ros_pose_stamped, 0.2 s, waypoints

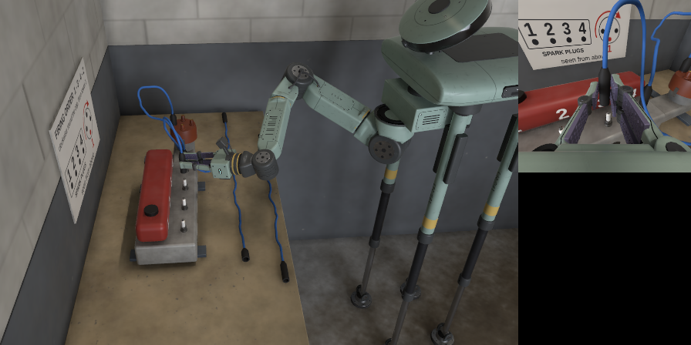R 872 -51 197, 85 -51 -17, -52 -86 -2, 18. Base. Camera 1009 1198 1091, -22 -77 -60, -96 27 2
pose: {position: {x: 0.8717, y: -0.0511, z: 0.1968}, orientation: {x: 0.734, y: -0.212, z: 0.624, w: 0.165}}
gripper: {position: 0.0184}
base: {forward: 0.0000, left: 0.0000, turn_left: 0.000}

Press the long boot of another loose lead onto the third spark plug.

pose: {position: {x: 0.8689, y: -0.0585, z: 0.1821}, orientation: {x: 0.729, y: -0.199, z: 0.632, w: 0.171}}
gripper: {position: 0.0005}
base: {forward: -0.0001, left: 0.0000, turn_left: 0.000}
